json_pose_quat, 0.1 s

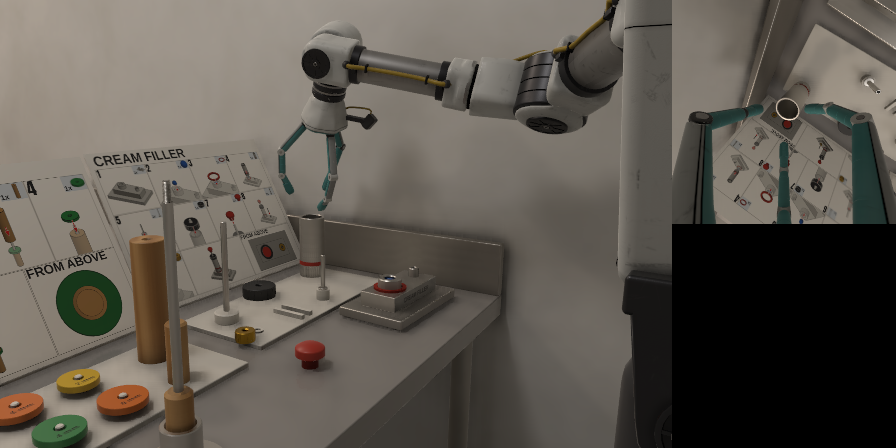R 702 -534 177, 34 -21 -92, 3 98 -22, 72, tips 0 -42 199, 37 21 200, -37 21 199. Base. Camera 1 391 371, 56 -80 -22, -82 -57 0
{"arm": {"position": [0.702, -0.534, 0.177], "rotation": [0.172, -0.005, 0.979, -0.109], "gripper": 0.072, "thumb": [0.000, -0.042, 0.199], "index": [0.037, 0.021, 0.200], "middle": [-0.037, 0.021, 0.199]}, "base": [0.000, 0.000, 0.000]}

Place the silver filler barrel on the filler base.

{"arm": {"position": [0.704, -0.536, 0.169], "thumb": [0.000, -0.043, 0.199]}}
